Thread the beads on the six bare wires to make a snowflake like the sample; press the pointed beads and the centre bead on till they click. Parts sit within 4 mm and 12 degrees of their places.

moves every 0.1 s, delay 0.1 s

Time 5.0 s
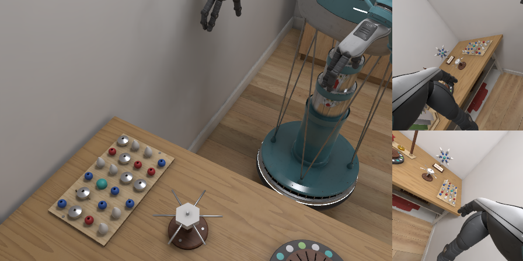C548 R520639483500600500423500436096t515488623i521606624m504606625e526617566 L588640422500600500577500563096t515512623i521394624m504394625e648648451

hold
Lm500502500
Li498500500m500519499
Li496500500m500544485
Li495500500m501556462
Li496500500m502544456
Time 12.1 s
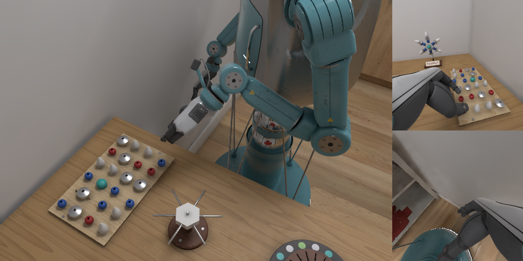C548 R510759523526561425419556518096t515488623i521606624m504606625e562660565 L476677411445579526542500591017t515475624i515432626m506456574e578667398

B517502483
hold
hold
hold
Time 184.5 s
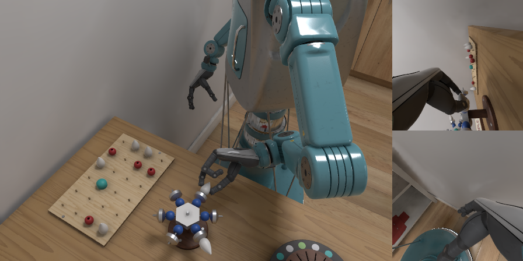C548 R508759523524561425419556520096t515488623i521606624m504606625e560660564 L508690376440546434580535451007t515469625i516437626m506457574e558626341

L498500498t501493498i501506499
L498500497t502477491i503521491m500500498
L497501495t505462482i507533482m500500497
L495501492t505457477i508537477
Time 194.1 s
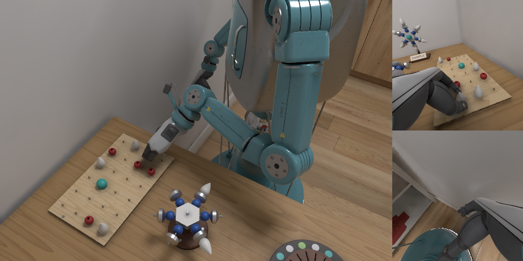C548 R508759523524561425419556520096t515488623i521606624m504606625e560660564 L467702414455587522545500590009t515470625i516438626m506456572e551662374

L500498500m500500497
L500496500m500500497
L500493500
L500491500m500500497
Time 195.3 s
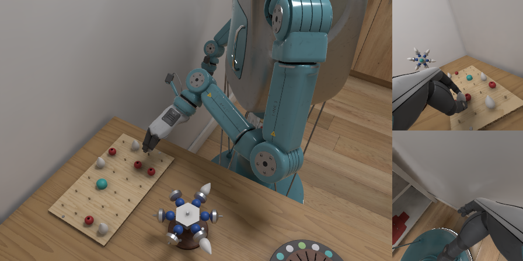C548 R508759523524561425419556520096t515488623i521606624m504606625e560660564 L469690408459591492548529583009t515470625i515438626m506455563e546662376

L507494486482503493500e510505509
L507495486482503492500e512505509
L507496485483503491500e512504509
L507497485484503490500e512504509
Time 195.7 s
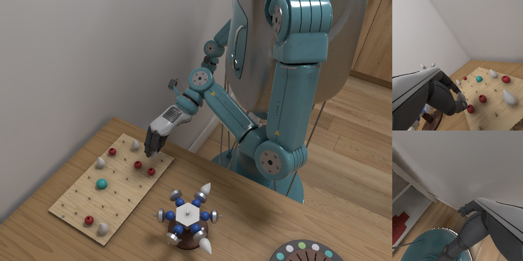C548 R508759523524561425419556520096t515488623i521606624m504606625e560660564 L472688402467590472554542573009t515470625i515438626m506455563e549664378

L506498485484503489500e511505510
L506498486485502488500e510505511
L506499486485502487500e510505513
L506500486485501487500e510505515
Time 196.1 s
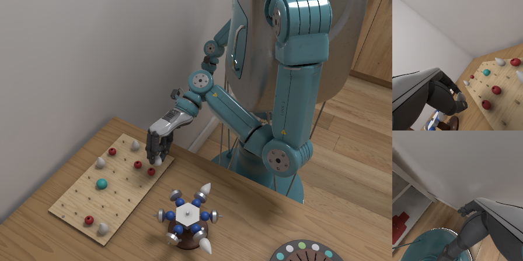C548 R508759523524561425419556520096t515488623i521606624m504606625e560660564 L476687394483585450566547558009t515470625i515438626m506455563e555666384

L506501486486500487500e509505516
L505501487486499486500e507505518
L505502487486498486500e506505520
L505502487487498486500e506505521
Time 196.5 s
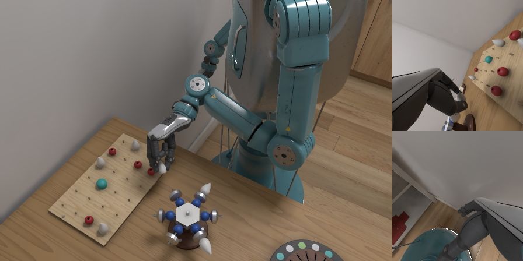C548 R508759523524561425419556520096t515488623i521606624m504606625e560660564 L478687387500574433574545549009t515470625i515438626m506455563e558668392

L505503487487497486500e504504520
L505505488487496486500e498503513
L504506489487496487500
L503506490488495488500
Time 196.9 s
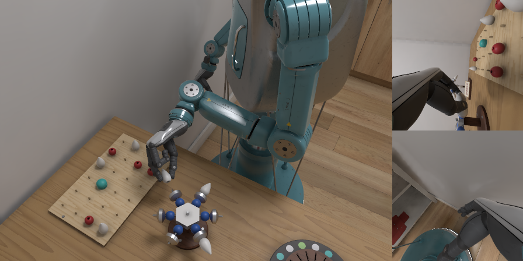C548 R508759523524561425419556520096t515488623i521606624m504606625e560660564 L481688382515560422580539546009t515470625i515438626m506455563e558669397

L503507493490495490500
L501506496494497493500
L501503498497499497500
hold
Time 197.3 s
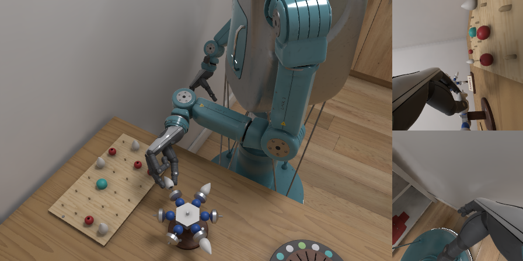C548 R508759523524561425419556520096t515488623i521606624m504606625e560660564 L482690379527547416582534546009t515470625i515438626m506455563e555670398

L500500500500500500500
hold
L500500499
L500499498
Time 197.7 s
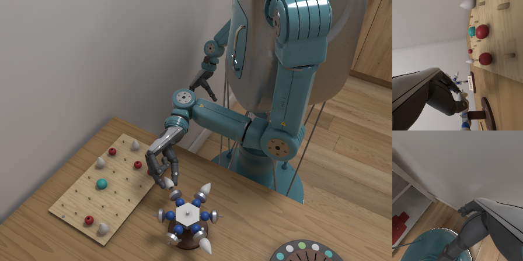C548 R508759523524561425419556520096t515488623i521606624m504606625e560660564 L482690379527547416582534545009t515470625i515438626m506455563e555670398

L501499497
L502500496
L502500496
L502500496
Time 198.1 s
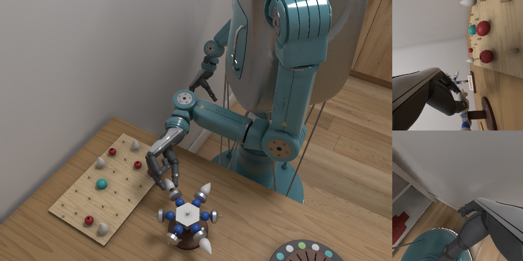C548 R508759523524561425419556520096t515488623i521606624m504606625e560660564 L483690377527547416582534545009t515470625i515438626m506455563e555670397

L502500497
L503500496
L503500496e507500503
L502500496e507500507
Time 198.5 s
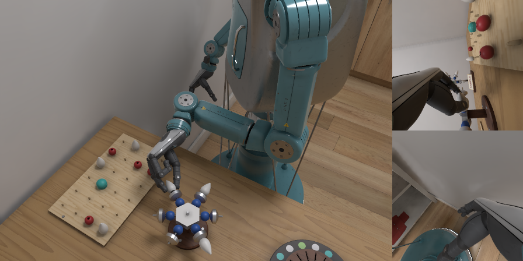C548 R508759523524561425419556520096t515488623i521606624m504606625e560660564 L484690376527547416582534545009t515470625i515438626m506455563e557670397

L501500498e505500506
L501500499e503500503
hold
hold
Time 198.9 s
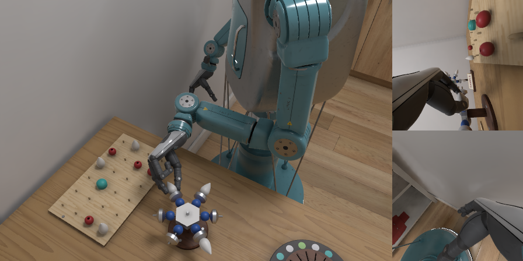C548 R508759523524561425419556520096t515488623i521606624m504606625e560660564 L484690375527547416582534545009t515470625i515438626m506455563e558670399

hold
Lt501490497i502509497
L500500499t500496499i500504499
L500500500t500501500i500499500
